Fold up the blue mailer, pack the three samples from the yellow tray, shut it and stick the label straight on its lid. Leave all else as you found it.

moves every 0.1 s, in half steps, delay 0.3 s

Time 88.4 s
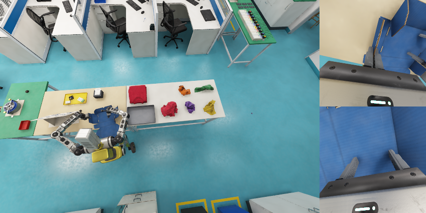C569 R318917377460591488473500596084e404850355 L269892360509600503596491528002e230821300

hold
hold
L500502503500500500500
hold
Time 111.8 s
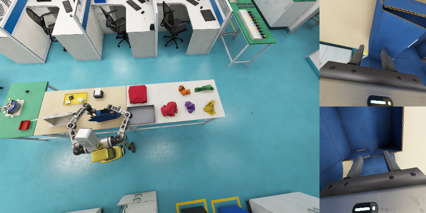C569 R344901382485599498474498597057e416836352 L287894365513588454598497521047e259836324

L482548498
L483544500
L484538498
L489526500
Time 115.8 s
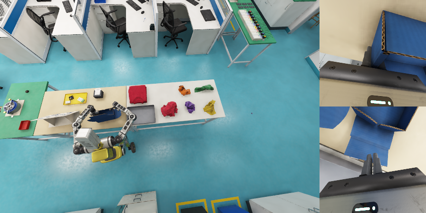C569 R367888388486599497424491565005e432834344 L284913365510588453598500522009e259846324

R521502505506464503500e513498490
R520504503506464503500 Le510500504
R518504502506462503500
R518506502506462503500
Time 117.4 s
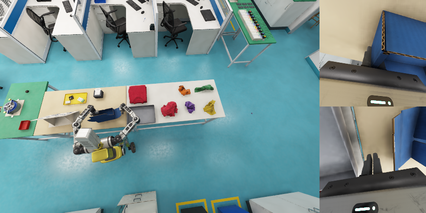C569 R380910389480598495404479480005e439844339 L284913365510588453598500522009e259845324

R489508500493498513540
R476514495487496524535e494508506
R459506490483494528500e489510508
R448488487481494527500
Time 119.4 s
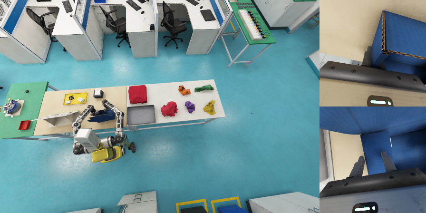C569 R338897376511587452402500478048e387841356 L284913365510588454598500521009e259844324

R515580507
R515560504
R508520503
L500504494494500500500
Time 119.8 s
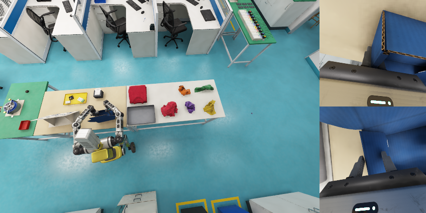C569 R341905376512586450402501478048e386843356 L284913365510588454598500521009e259844324

hold
hold
R501502501500500500460
hold
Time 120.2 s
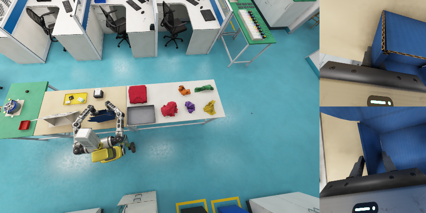C569 R342910377511586451402500478048e388846356 L284913365510588453598500521009e260845324

L500506494
hold
hold
hold
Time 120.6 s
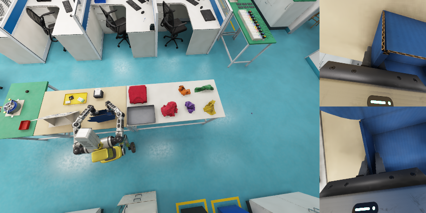C569 R343910377511586451402500478012e388847356 L284913365510588453598500521009e260845324

R494500500500500500496
R494510500500500500504
R494520500
R494526500
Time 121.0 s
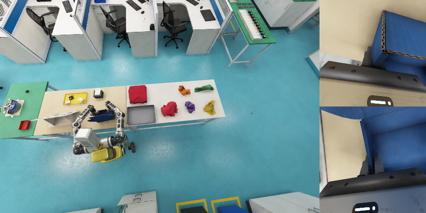C569 R343910377511586451402500479010e388847356 L284913365510588453598500522009e260845324

R494534500
R494540500
R494542500
R494546497
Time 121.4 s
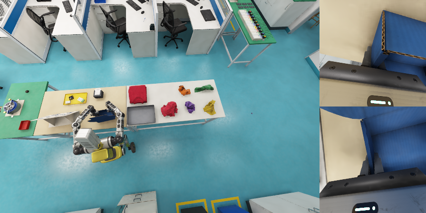C569 R343912377511586451402500479009e387848356 L284914365509589456598500521009e259844324

R496550496
R496548493
hold
R496540490
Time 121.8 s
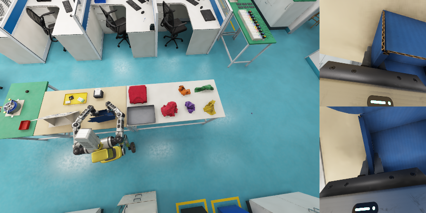C569 R343914378511589455402501478010e388848356 L284914365509589455598501522009e259844324

hold
R496538490 L503500497489502497523
R497532489
R497524489 L501494499
R499516487 L501468499
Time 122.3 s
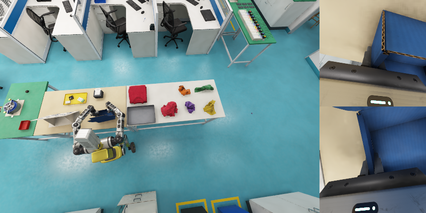C569 R343914378510589456402501478009e389848356 L284914365510589455598500522009e259845324

R500508489 L501436501
R502500487 L500418503
R502496487 L497418500500500500500
R502498490493500498500 L476424490507500502500
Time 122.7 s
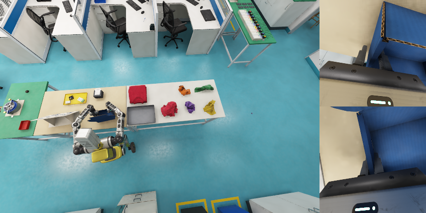C569 R343914378510589456402500479009e390848356 L284908364510587451598500521032e259843324

R500500494 L451436481514500503500
L424458474521500505500
L409478466525500506500
L400488463528500506500e406468412
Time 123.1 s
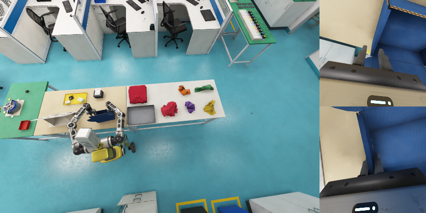C569 R343913377510587452402500479009e389848356 L279889362509590456598500521032e250830319

R499498496497502500500 L403488461528498506500e416476408
R500474486497510500500 L416482448525496506500e422482397
R500452475499520499500 L433476431521492505500
R500456466500530500500 L454470416515488504500
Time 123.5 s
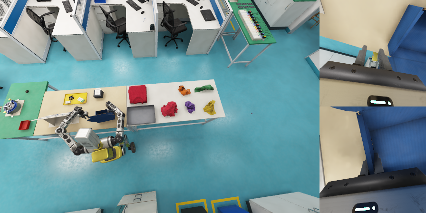C569 R343913377510587452402500479009e389848356 L260885356505596474598500521032e234824306

R499476459499536501500 L472468408511486506500
R495486458500538503500 L477466405511486506500
R492488457500536503500e554488492 L477466402510484504500
R489488457499536501500 L476466401510484504500
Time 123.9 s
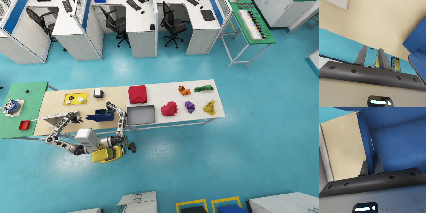C569 R343905369500587450400501501009e400844356 L247879337503600491596500530032e216822276

R488490459499538501500 L479468409510486504500
R486490460499538501500 L487482443504492501500
R482488462500538500500 L495494480
R479488464500538500500
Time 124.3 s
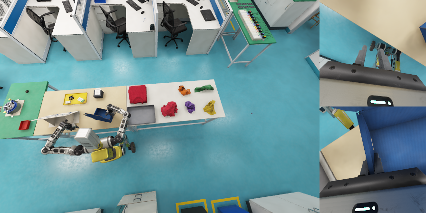C569 R340903360486587452404500529009e411842354 L242871316500600500592500540032e211830252

R478488466499536501500e524484490
R475488466500536503500
R474488467501538501500
R471488470500538500500
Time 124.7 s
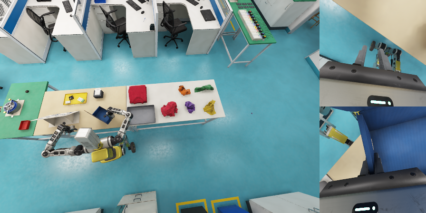C569 R336900352473587458417501555009e418839352 L241871314500600500591500541032e211832250

R471488473499536501500
R468488476499536501500 L500502500
R466488477500538500500
R465488478501538501500
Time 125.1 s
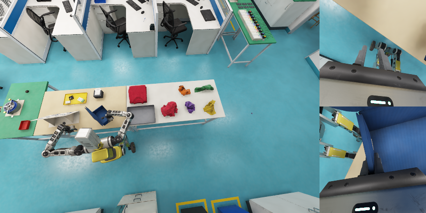C569 R330898345463587466434501575009e420836351 L241870314500600500591500541032e211832250

R465488481501536501500
R463488485500536500500
R463488488500538500500e465460504
R463488491501538501500e460460502
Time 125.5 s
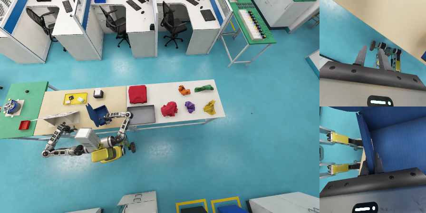C569 R322895340454587480461500592009e417831351 L241870314500600500591500541032e211832250

R462488492501536501500e456462501
R462488495499538501500
R462488501500538500500
R462488504500538500500
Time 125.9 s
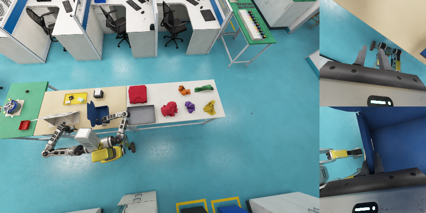C569 R315893338451587493485500599009e411824351 L241871314500600500591500541032e211832250

R463488505500538500500
R465488507501538501500
R465488509501538501500
R466488514500538500500e448480492
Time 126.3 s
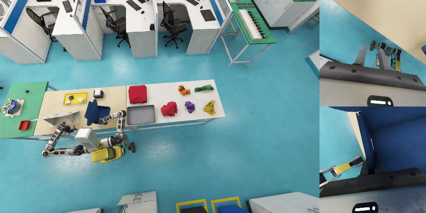C569 R305890338451587508517500599009e397817351 L241871314500600500591500541032e211832250

R467488515500538500500
R470488518501538499500
R470488521501536499500
R471488522501536501500
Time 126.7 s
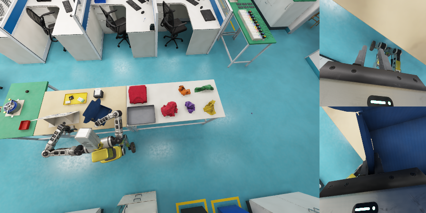C569 R298887341455587522545501589009e386813350 L241870314500600500591500541032e211832250

R474490522501538501500
R477488525500538500500
R478488527500536500500
R481488529501536499500e461492483
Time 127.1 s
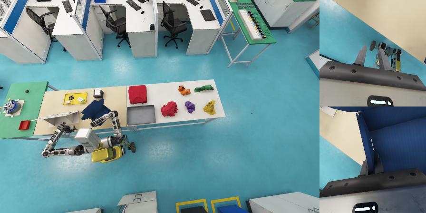C569 R292885345462586533566500575009e378812348 L241871314500600500591500541032e211832250

R483488531501536499500e461492483
R487488532501538499500e465496484
R490488532500538500500e466500485
R491488534500536500500
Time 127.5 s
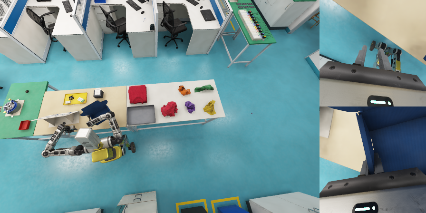C569 R287882351473587542585500553009e369811345 L241871314500600500591500541032e211832250

R494488531501534499500
R496494518501520499500
hold
R501500501500500500500
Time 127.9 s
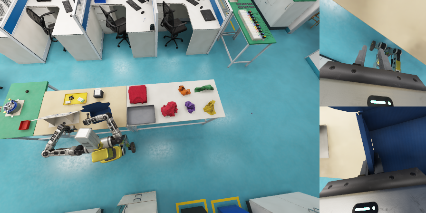C569 R285880359486587548596500527009e362811342 L241871314500600500591500541032e211832250

hold
hold
hold
hold
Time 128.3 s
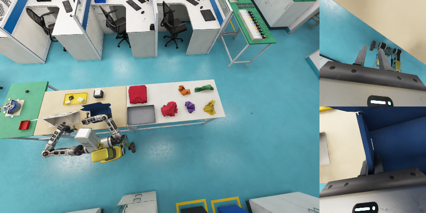C569 R285879361489587549598500521009e359812341 L241871314500600500591500541032e211832250

L500498497
hold
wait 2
B500500499
B500500495
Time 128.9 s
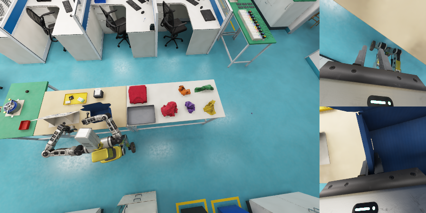C569 R285879360489587548598500521009e360812341 L241870313500600500591500541032e211832250

B500500489
B500500482
B500500476
R501500499501502499500 L501500501 B500500471
B500500465
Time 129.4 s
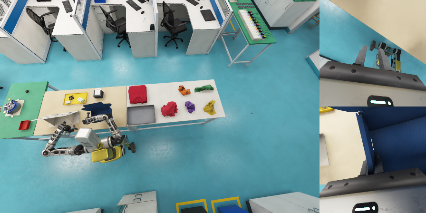C569 R287879362490587549598500519009e361812341 L242870316500600500592500539032e211832252

B500500460
R501498501 B500500455
B500500450
R501500501 B500500445
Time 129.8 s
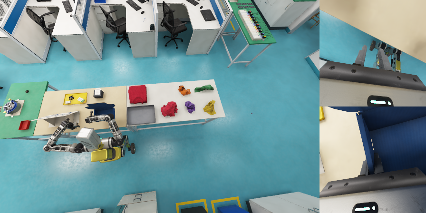C569 R300879367497587550600500507009e371812338 L250870327500600500596500528032e211832268

L501500501 B500500440
B500500436
B500500433
B500500430
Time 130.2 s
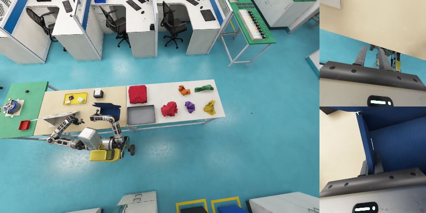C569 R319879373505587550600500490009e384812332 L263870341500600500599500512032e215832290

B500500426
R501498499 B500500423
L500500500 B500500421
B500500420
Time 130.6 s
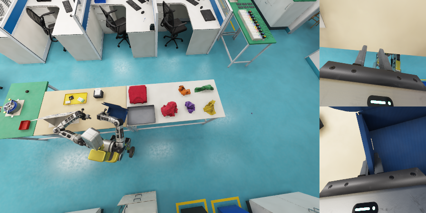C569 R345879375516587548595500469009e400812321 L283870356500600500600500490032e226832317

R500500500 B500500418
B500500417
B500500416
B500500416
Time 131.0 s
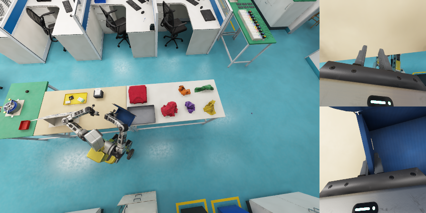C569 R371879371525587543586500449009e411811309 L306870366500600500595500469032e239832337

B500500417
B500500418
L500500500 B500500418
B500500420
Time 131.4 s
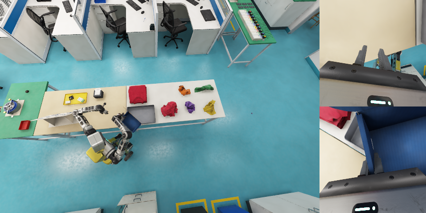C569 R403879358537587534568500427009e424812284 L340870372500600500582500443032e270832365

B500500422
B500500424
B500500427
B500500430
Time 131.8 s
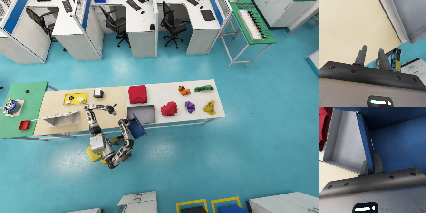C569 R426879339544587524548500412009e429812263 L368870368500600500565500424032e299832379

B500500434
B500500438
B500500442
B500500446
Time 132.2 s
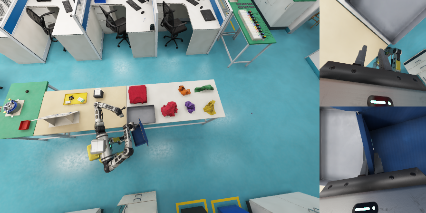C569 R442879319548587514527500404009e428812243 L392870360500600500548500412032e327832386

B500500451
L499500501 B500500456
R499500501 B500500461
B500500466
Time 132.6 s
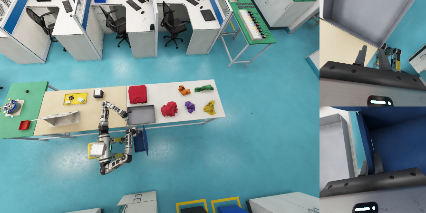C569 R451879301550587505511500401009e425812229 L409870350500600500532500405032e349832386

B500500472
B500500478
B500500484
R500498503 L499500501 B500500490
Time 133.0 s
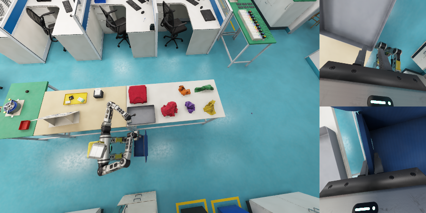C569 R455879290550587500501500400009e422812222 L418870343500600500523500403032e360832385

hold
B502500500
B505500500
L500500500 B509500499
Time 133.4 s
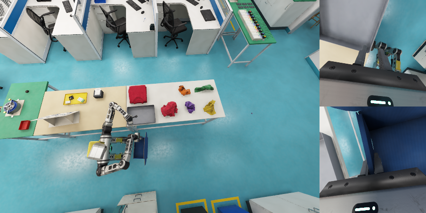C569 R456879286550587498497500400009e420812218 L421870340500600500518500402032e367832384

B512500499
B516500499
B520500499
B524500499
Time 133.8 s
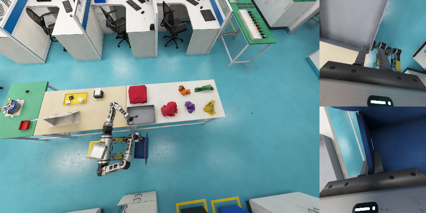C569 R460879286550587498497500400009e423812218 L425870340500600500518500402032e370832384

B527500499
B530500498
B533500498
B537500498
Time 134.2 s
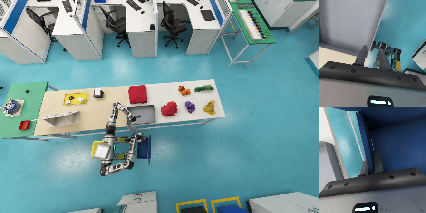C569 R470879285550587498496500400009e433812218 L435870339500600500518500402032e381832384

B540500498
B543500497
B546500497
B549500497
